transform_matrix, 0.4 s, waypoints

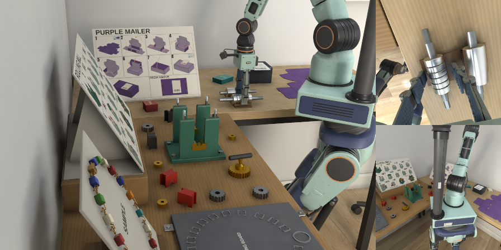R 365 -135 36, 0 0 -100, 60 -80 0, 58. Base. Camera -116 1446 633, 37 -83 -41, -91 -42 3
matrix: 0.800 0.599 0.000 0.365 0.599 -0.800 -0.004 -0.135 -0.002 0.003 -1.000 0.036; gripper: 0.058
base: 0.000 0.000 0.000

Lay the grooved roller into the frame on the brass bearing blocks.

gripper: 0.018
base: -0.001 0.000 0.000
